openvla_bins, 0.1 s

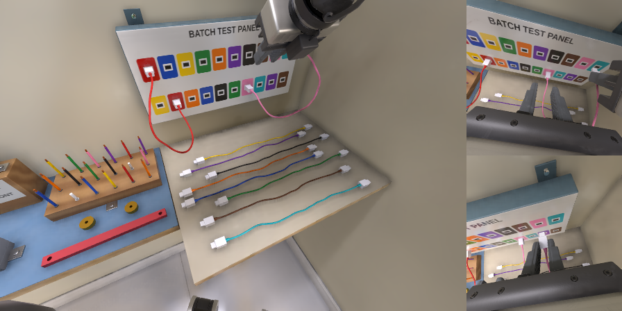R 147 -269 420, -24 16 96, 92 -28 28, 15. L 68 -201 365, -29 -2 96, 92 -29 27, 26. Base. Head 9 46. Camera 395, 0 -70 -71

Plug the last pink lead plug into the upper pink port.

125 131 134 129 127 128 0 123 130 123 126 130 128 60 128 128 128 128 128
